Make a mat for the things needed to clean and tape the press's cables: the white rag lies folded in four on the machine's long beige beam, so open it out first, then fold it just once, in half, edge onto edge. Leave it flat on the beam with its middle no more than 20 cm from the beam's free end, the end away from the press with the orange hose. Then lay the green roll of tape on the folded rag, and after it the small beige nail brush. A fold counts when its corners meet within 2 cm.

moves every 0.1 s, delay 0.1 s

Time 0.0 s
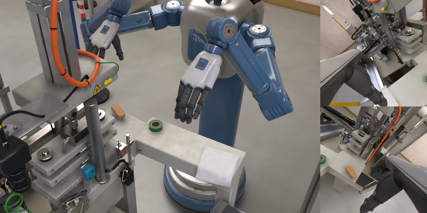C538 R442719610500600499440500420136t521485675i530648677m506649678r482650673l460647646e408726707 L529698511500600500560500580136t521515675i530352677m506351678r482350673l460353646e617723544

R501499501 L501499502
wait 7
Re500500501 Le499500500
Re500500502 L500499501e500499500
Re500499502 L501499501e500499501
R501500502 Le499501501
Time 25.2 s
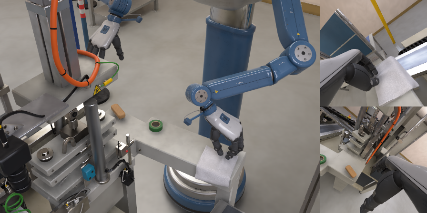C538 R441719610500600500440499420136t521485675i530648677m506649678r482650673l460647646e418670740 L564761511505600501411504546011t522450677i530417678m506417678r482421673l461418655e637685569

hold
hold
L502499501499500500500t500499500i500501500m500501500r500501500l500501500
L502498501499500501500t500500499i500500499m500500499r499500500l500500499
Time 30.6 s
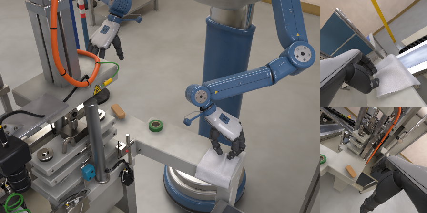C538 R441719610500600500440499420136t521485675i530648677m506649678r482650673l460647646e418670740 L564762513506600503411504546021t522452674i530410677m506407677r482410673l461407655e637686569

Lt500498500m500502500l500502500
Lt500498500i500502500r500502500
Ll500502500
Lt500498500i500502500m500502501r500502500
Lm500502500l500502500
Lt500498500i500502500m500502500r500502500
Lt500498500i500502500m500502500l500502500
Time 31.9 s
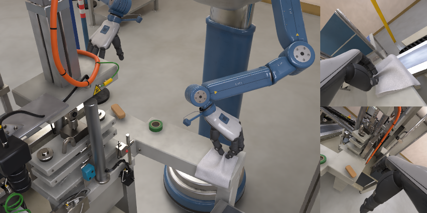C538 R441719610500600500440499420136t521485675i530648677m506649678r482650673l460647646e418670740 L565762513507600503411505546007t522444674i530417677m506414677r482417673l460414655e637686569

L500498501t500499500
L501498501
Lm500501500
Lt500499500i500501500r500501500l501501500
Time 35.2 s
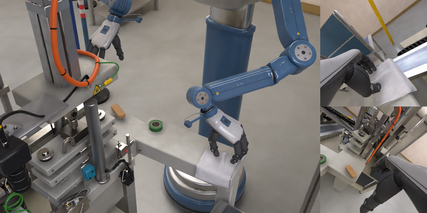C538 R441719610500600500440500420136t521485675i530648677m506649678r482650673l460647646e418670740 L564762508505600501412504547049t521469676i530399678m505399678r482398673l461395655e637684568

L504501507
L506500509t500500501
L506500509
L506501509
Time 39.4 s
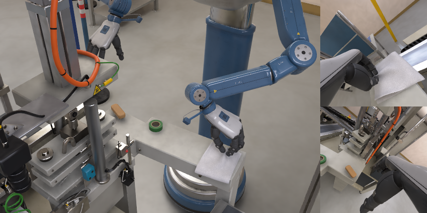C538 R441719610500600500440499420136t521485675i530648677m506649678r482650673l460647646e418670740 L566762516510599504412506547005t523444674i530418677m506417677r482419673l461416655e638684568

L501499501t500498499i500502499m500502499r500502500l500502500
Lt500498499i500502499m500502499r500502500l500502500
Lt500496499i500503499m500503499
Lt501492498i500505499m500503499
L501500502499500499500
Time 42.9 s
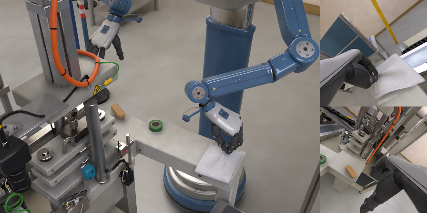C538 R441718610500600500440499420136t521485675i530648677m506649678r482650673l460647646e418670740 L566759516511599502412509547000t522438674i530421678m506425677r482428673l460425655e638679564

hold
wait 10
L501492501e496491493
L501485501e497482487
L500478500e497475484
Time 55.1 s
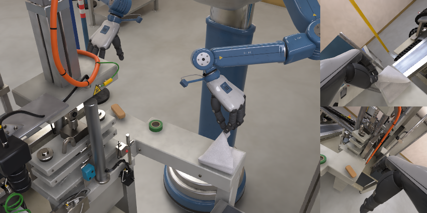C538 R442719610500600500440500420136t521485675i530648677m506649678r482650673l460647646e418670740 L561726514506600499428505569000t521438675i529421678m506425677r482428673l460425655e647657554

L489462503500513501500
L487462504500513501500
L487462504500513501500
L487463504500513501500
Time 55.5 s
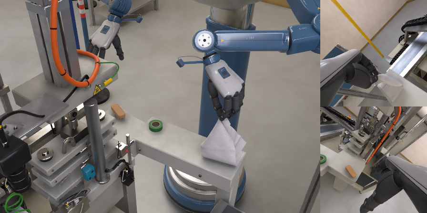C538 R442719610500600500440500420136t521485675i530648677m506649678r482650673l460647646e418670740 L556711515505600498442505582000t521438675i529421678m506425677r482428673l460425655e649649552

L487463504500513501500e497481494
L486463506501513501500
L486462506501513501500
L486463508501514501500
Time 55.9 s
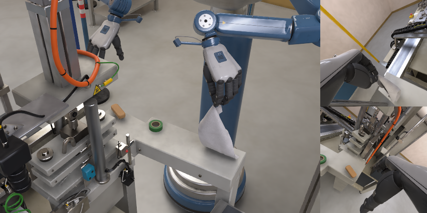C538 R441719610500600500440500420136t521485675i530648677m506649678r482650673l460647646e418670740 L550695516504600497459504591000t521438674i529421678m506425677r482428673l460425655e649642550

L486463508500514501500
L485464509500513501500
L485463509500513502500e495484496
L485464509500513502500
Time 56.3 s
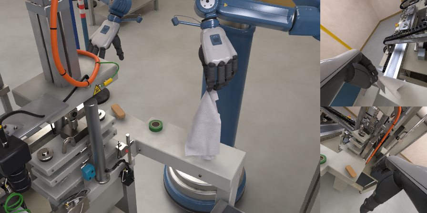C538 R442719610500600500440499420136t521485675i530648677m506649678r482650673l460647646e418670740 L543680519503600496478504597000t522438674i529421678m506425677r482428673l460425655e649636548

L485464509500513501500
L485464509501514501500
L486466509501513501500
L492477506500508501500
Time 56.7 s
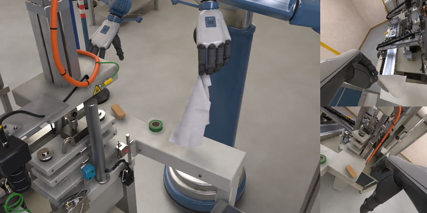C538 R441719610500600500440500420136t521485675i530648677m506649678r482650673l460647646e418670740 L537666522501600496497504600000t522438674i529421678m506425677r482428673l460425655e647630547

hold
hold
hold
L501499501
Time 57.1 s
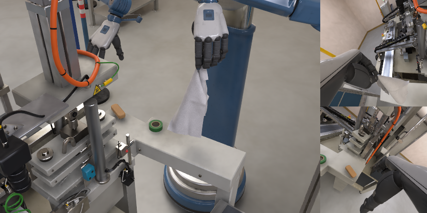C538 R441719610500600500440499420136t521485675i530648677m506649678r482650673l460647646e418670740 L535662523500600496502504600000t522438674i529421678m506425677r482428673l460425655e647628547

hold
hold
hold
hold
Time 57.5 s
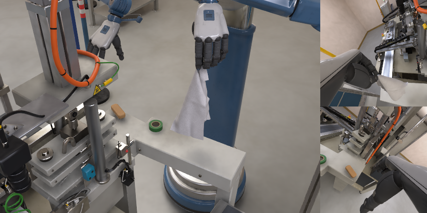C538 R442719610500600500440499420136t521485675i530648677m506649678r482650673l460647646e418670740 L535662523500600496502504600000t522438674i529421678m506425677r482428673l460425655e647628547

hold
hold
hold
hold
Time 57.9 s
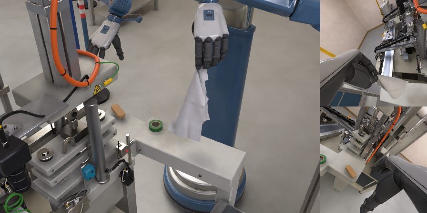C538 R441719610500600500440499420136t521485675i530648677m506649678r482650673l460647646e418670740 L535662523500600496502504600000t522438674i529421678m506425677r482428673l460425655e647628547

hold
hold
hold
hold
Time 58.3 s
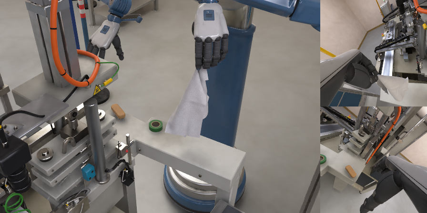C538 R441719610500600500440499420136t521485675i530648677m506649678r482650673l460647646e418670740 L535662523500600496502504600000t522438674i529421678m506425677r482428673l460425655e647628547

hold
hold
hold
hold
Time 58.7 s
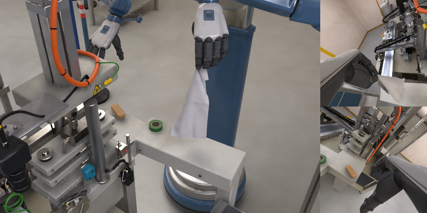C538 R441719610500600500440499420136t521485675i530648677m506649678r482650673l460647646e418670740 L535662523500600496502504600000t522438674i529421678m506425677r482428673l460425655e647628547

hold
hold
hold
hold
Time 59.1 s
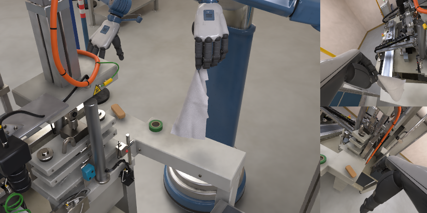C538 R441719610500600500440499420136t521485675i530648677m506649678r482650673l460647646e418670740 L535662523500600496502504600000t522438674i529421678m506425677r482428673l460425655e647628547

hold
hold
hold
hold
hold
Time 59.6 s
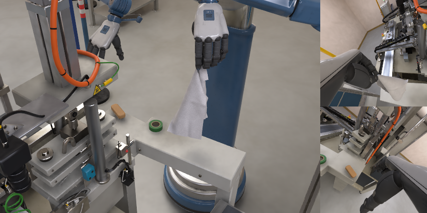C538 R441719610500600500440499420136t521485675i530648677m506649678r482650673l460647646e418670740 L535662523500600496502504600000t522438674i529421678m506425677r482428673l460425655e647628547

hold
hold
hold
hold
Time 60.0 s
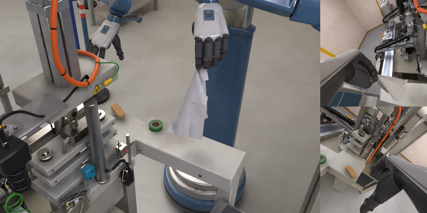C538 R441719610500600500440499420136t521485675i530648677m506649678r482650673l460647646e418670740 L535662523500600496502504600000t522438674i529421678m506425677r482428673l460425655e647628547

hold
hold
hold
hold
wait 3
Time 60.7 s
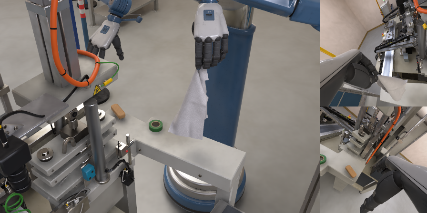C538 R441719610500600500440499420136t521485675i530648677m506649678r482650673l460647646e418670740 L535662523500600496502504600000t522438674i529421678m506425677r482428673l460425655e647628547

hold
hold
hold
hold
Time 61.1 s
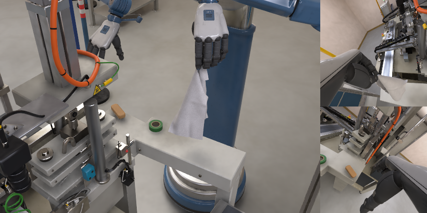C538 R441719610500600500440499420136t521485675i530648677m506649678r482650673l460647646e418670740 L535662523500600496502504600000t522438675i529421678m506425677r482428673l460425655e647628547

hold
hold
hold
hold
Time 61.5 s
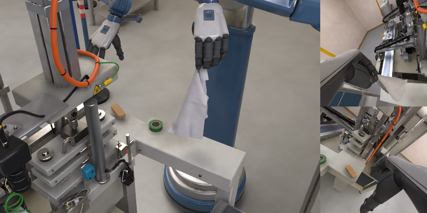C538 R441719610500600500440499420136t521485675i530648677m506649678r482650673l460647646e418670740 L535662523500600496502504600000t522438675i529421678m506425677r482428673l460425655e647628547

hold
hold
hold
hold
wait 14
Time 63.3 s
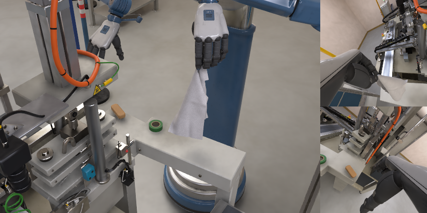C538 R441719610500600500440499420136t521485675i530648677m506649678r482650673l460647646e418670740 L535662523500600496502504600000t522438674i529421678m506425677r482428673l460425655e647628547

hold
hold
hold
hold
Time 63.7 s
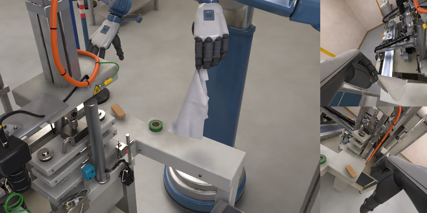C538 R441719610500600500440499420136t521485675i530648677m506649678r482650673l460647646e418670740 L535662523500600496502504600000t522438674i529421678m506425677r482428673l460425655e647628547

hold
hold
hold
hold
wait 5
